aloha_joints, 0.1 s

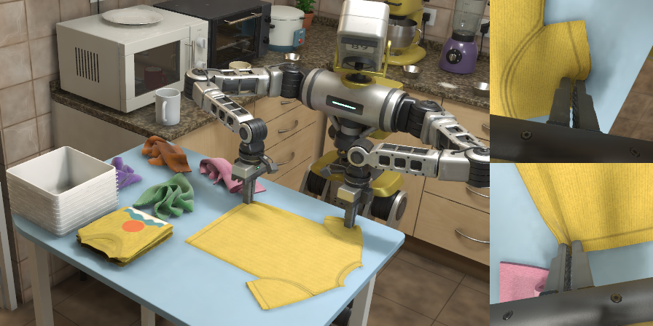R joints 93 38 -98 112 -90 83 -16, 397 -121 15, 0 0 -100, 100 -1 0, 4. L joints 93 50 -99 131 -93 84 -9, 318 157 14, 0 0 -100, -100 1 0, 5. Torso joints 394. Base. Camera 1672 706 906, -74 -49 -46, -58 81 6
[1.624, 0.873, -1.728, 2.292, -1.621, 1.459, -0.159, 0.05, 1.619, 0.662, -1.710, 1.946, -1.577, 1.454, -0.282, 0.04, 0.394, 0.000, 0.000, 0.000]

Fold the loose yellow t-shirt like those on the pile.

[1.619, 0.876, -1.732, 2.283, -1.627, 1.454, -0.170, 0.02, 1.613, 0.661, -1.713, 1.937, -1.580, 1.450, -0.290, 0.06, 0.393, 0.000, 0.000, 0.000]
